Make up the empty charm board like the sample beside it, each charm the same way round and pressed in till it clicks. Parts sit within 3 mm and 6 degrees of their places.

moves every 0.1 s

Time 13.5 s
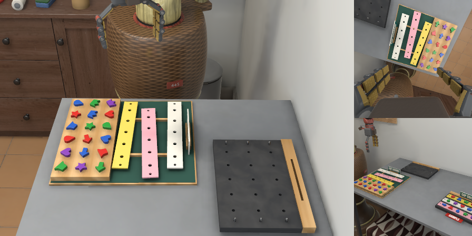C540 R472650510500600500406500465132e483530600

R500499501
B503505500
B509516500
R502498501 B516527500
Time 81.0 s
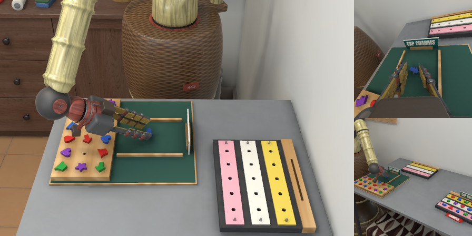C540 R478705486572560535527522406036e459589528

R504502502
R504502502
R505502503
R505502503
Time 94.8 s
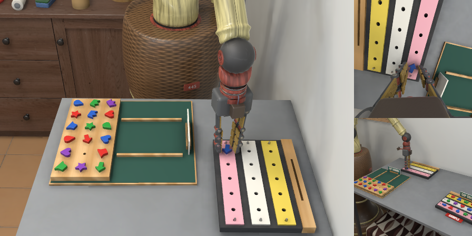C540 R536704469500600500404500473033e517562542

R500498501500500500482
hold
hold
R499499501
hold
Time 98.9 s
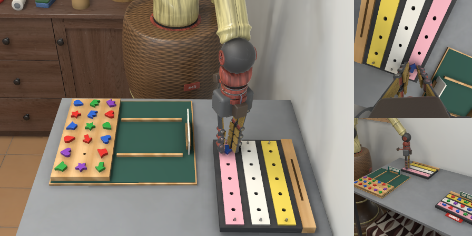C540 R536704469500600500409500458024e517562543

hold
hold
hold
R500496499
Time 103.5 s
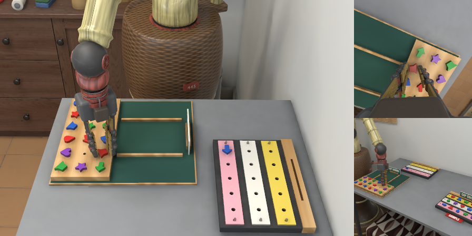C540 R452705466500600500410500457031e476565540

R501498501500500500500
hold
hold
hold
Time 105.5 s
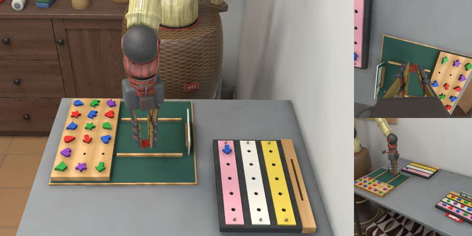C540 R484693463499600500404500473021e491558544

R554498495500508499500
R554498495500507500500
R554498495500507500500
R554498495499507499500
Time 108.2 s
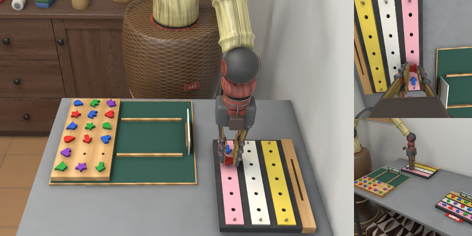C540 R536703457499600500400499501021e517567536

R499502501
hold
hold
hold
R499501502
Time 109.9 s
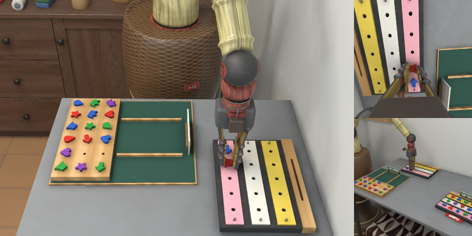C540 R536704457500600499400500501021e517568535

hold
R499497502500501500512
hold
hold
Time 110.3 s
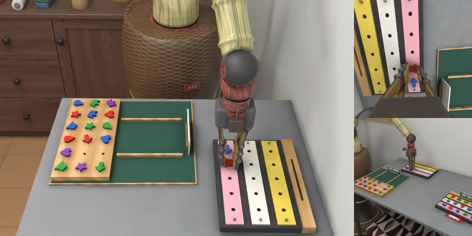C540 R536704457500600499400500501022e517568536

R499497502501500500500
hold
hold
R499497500
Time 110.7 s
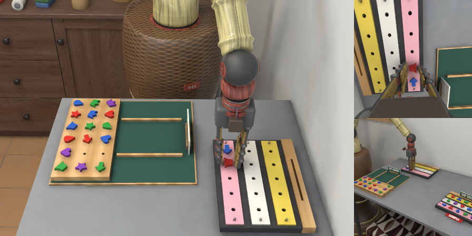C540 R536704457500600500400500501033e517568535

R499492500
R499486501
R498480503500501500500
R488477508500502500500
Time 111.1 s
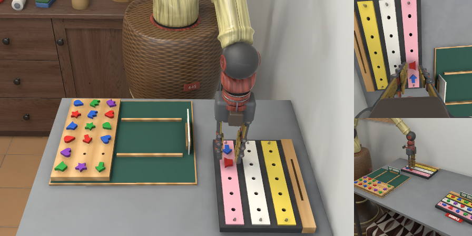C540 R535698457500600500400500502033e517565537

R473476516500502500500
R459482524500503500500
R452490528500503500500
R450497529500503500500
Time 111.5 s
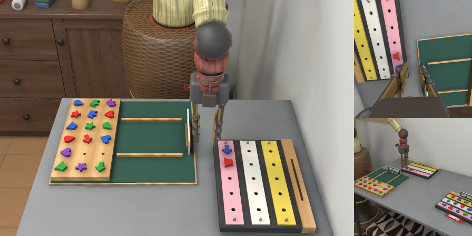C540 R521692466500600499400500506033e509557546

R450499529500503500500
R451499529501504500500
R451498529501504501500
R451499530501503501500
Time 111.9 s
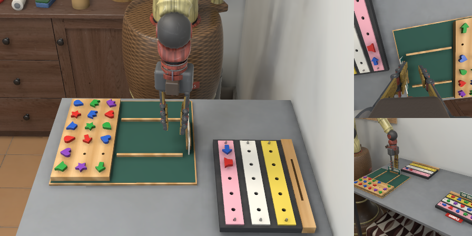C540 R498693479500600500401500511033e499552554

R451499530500503501500
R450498530500503501500
R450498530500503501500
R451499530501503501500
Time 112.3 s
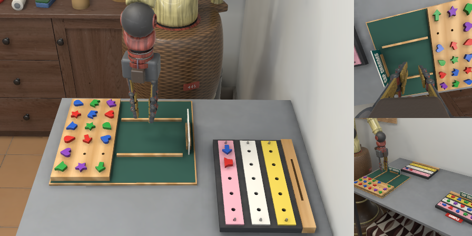C540 R477693491501600499401501516033e491548561

R451499530501503501500
R451498529500503501500
R451498529500503501500
R451498529501503501500
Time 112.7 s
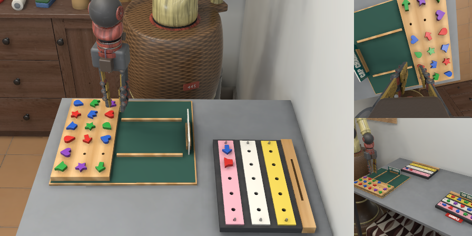C540 R459693501501600499402501520033e482546568

R451499530501503501500
R451499530501503501500
R451498530500503501500
R455502528500503501500
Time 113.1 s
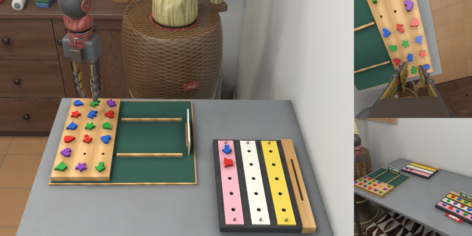C540 R435693515501600499403501524033e474546573

R462508524501503501500
R474515516501503501500
R487518508
R496514503
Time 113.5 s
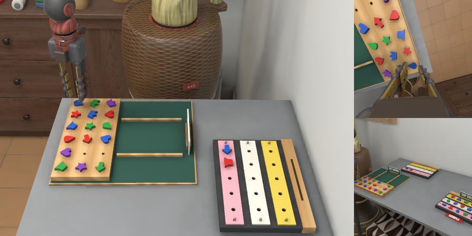C540 R426698520501600500404501528033e467549572

hold
R501499501
hold
hold
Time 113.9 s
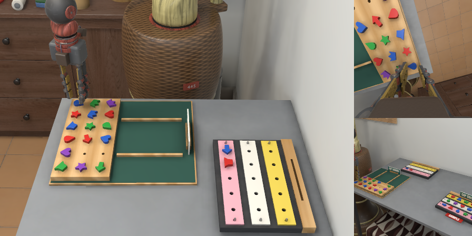C540 R426700520500600500404500528033e466550571

hold
hold
hold
R501499501
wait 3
R500503501500501500500
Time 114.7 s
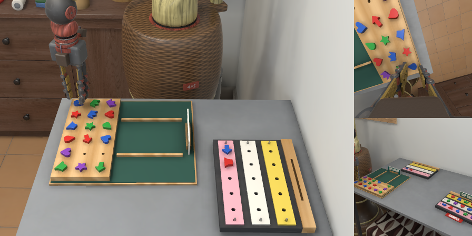C540 R426700520500600500404500528033e466550571

R500509502
R500511502500501500500
R501508501
R501503501
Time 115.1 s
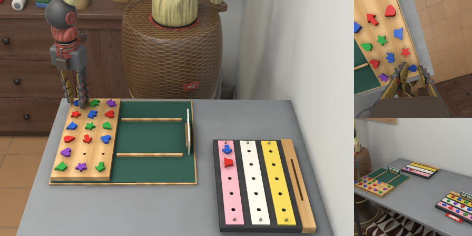C540 R426705520500600500404500529033e464552569

hold
hold
hold
R500498501500500500481
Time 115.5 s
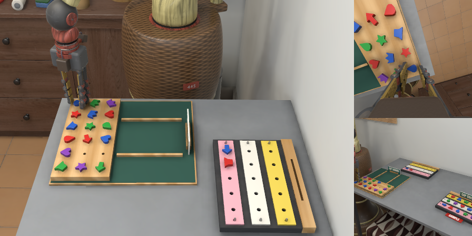C540 R426705520500600500404500529033e464552569

hold
hold
hold
hold
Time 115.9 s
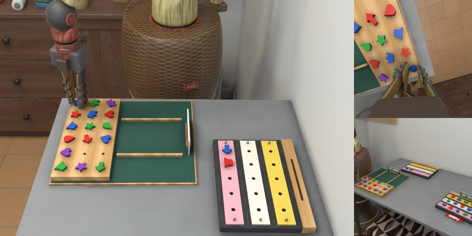C540 R426705520500600500404500529025e464552569

hold
hold
hold
hold
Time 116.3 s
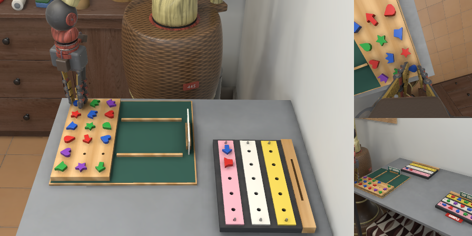C540 R426705520500600500404500529024e464552569

hold
hold
R501497501
R501493501
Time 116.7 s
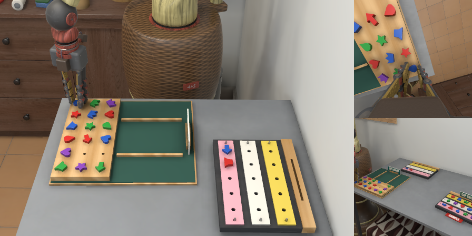C540 R426704520500600500404500529023e464552569

R501484501
R504475499
R515471491500498500500
R528472482500497500500
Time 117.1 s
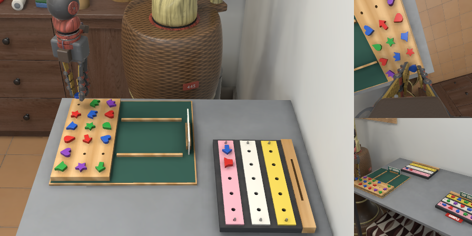C540 R430695517500600500404500527023e469548573

R539481474500497500500
R544492470500497500500
R546499469500497499500
R546500469499497499500
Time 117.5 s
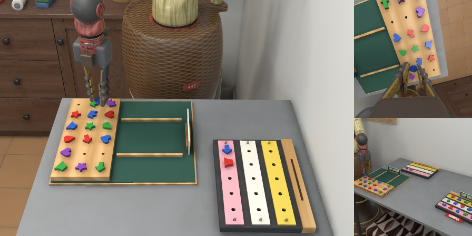C540 R446692506499600501403499524023e478547569

R545499470499496499500
R546498470499496499500
R546499469499497499500
R546500469499497499500
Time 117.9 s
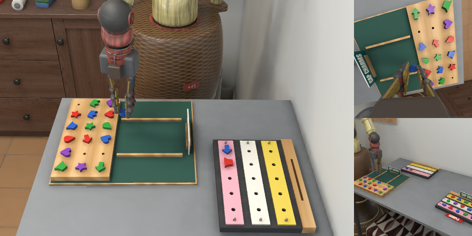C540 R465692493499600500402499519023e485548563

R546499469500497499500
R546499469500496499500
R546499469499496499500
R546499469499497499500
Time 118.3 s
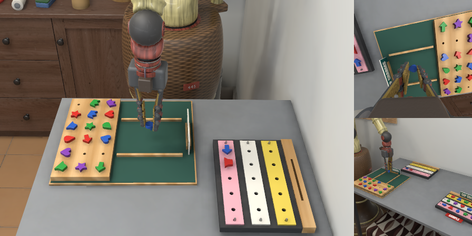C540 R486692478499600500401499514023e493551555

R546499469499497500500
R546499469499497500500
R546499469499497499500
R546499469499497499500
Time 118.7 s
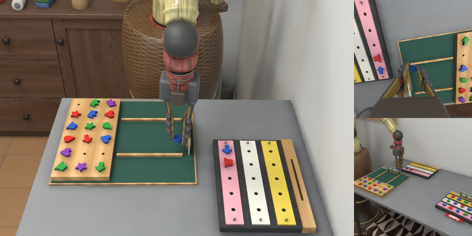C540 R505692465499600500400499509023e501556547

R546499469500496499500
R546499469500496499500
R546499469499497499500
R544500471499497499500
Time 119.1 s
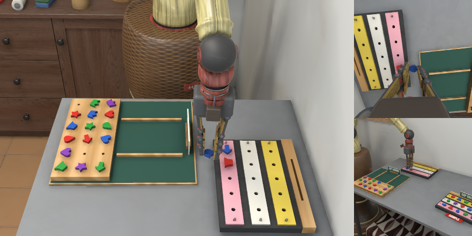C540 R522692453499600501400499505023e510563538

R537506475499497500500
R528513481499497500500
R516517489
R506516496
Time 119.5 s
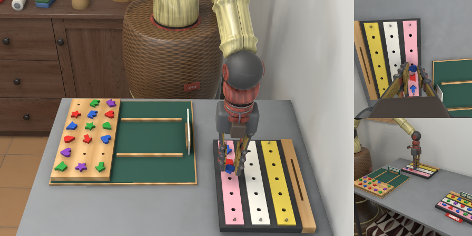C540 R535698444499600500400499501023e517571531

R500510501
hold
hold
hold
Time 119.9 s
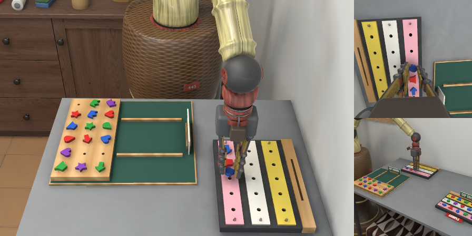C540 R535700444500600500400500501023e517572530

hold
hold
R500500501
R500502501500499500500
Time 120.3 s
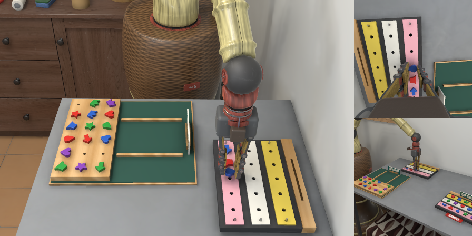C540 R535700444499600500400499501023e517572530

R500504501
R499504500
R499504501
R499504501
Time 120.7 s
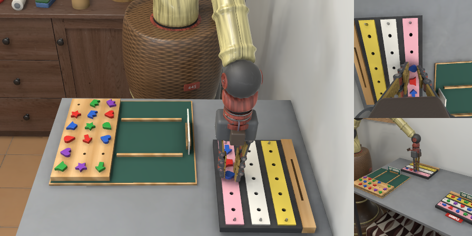C540 R535702444499600500400499500023e517574529

hold
hold
hold
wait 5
R499502502
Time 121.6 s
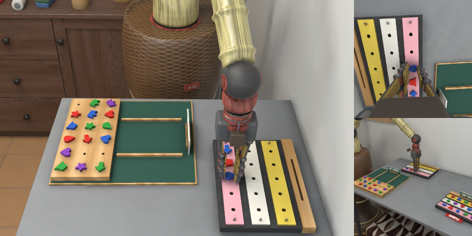C540 R535703444499600500400499500023e517574529

R499505502
R499509503
R499512503
R499516503
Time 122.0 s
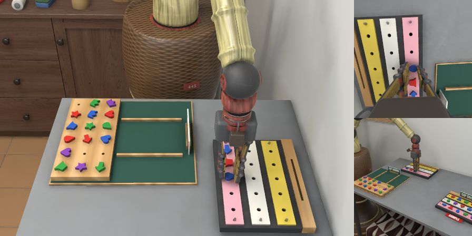C540 R535704444500600499400500500023e517575528

R499517504501500500500
R498514503
R498509503
R499504502
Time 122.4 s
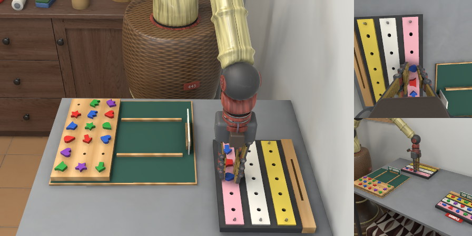C540 R535704444500600500400500500023e517576528

R499499502
R499498502
hold
hold
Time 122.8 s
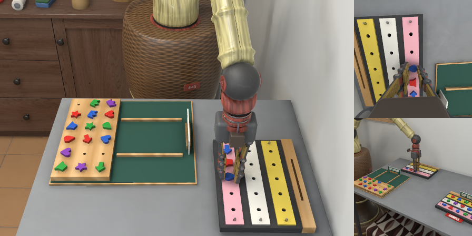C540 R535704444500600500400500500023e517575528

R499498501500500500513
hold
hold
hold
hold
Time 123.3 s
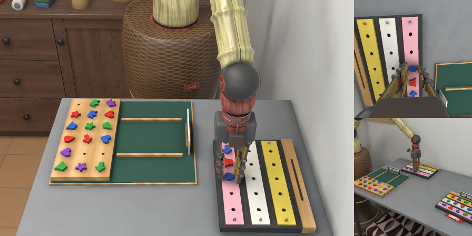C540 R535704444500600500400500500033e517575528

hold
R500496501
R499491501
R499483501500496500500
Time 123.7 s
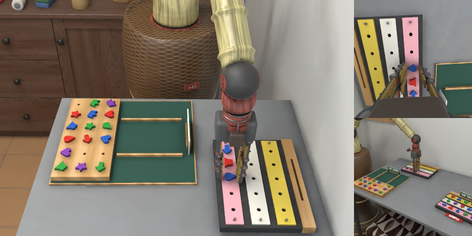C540 R535703444500600500400500500036e517574529

R499477502500490500500
R494476504500485500500
R486480509500482500500
R478487512500481500500
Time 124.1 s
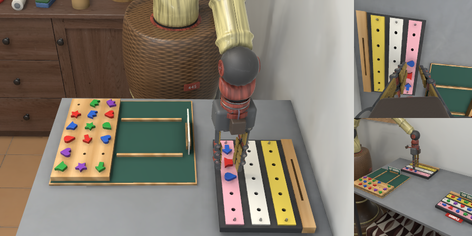C540 R533694446500600500402500481036e515568533

R473493514500480500500
R471497515500480500500
R472498515500480500500
R472498515500481500500
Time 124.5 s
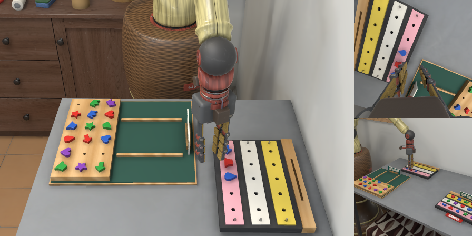C540 R521693451500600499411500454036e509564537

R472499516501480500500
R472499515501480500500
R473498514500480501500
R473498515500480501500
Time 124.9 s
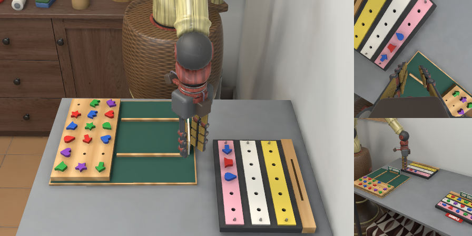C540 R510693457501600500428500430036e504561540

R472498516500480500500
R472498516500481500500
R472498515500481500500
R473498515500480501500
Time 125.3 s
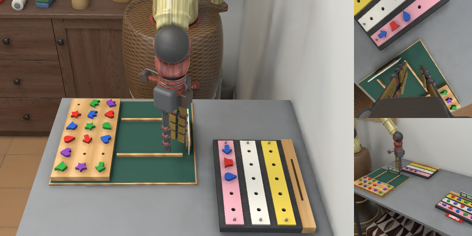C540 R498693463501600500451500413036e498558544

R473499516500480501500
R473499516500480500500
R473498515500480500500
R473498515500480500500
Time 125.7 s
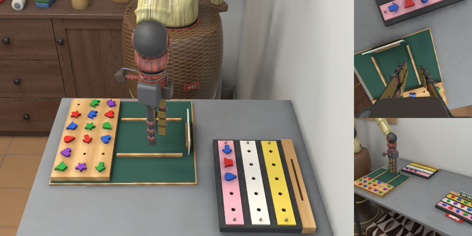C540 R486693469501600500478500402036e493556548

R473498515500480501500
R473498516500480501500
R473498515500480500500
R473498516500482500500
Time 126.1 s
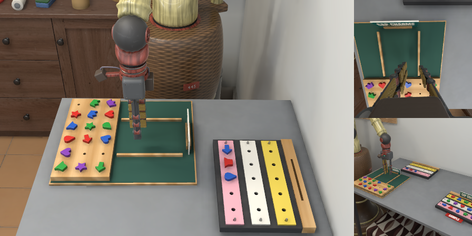C540 R476693474501600499504499400036e488554551

R473499516501485501500
R473498516500489501500
R473498515
R473498515
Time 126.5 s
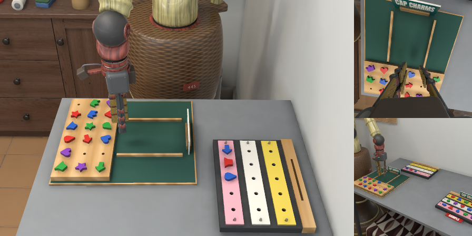C540 R463693481501600499523499403036e483553555

R474498516
R474498516
R473498515
R473498514
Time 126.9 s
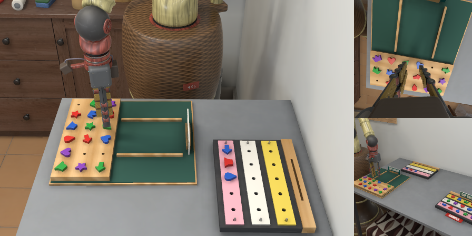C540 R451693487501600500523499403036e478552558

R474499514
R478501513
R482505512
R487509509
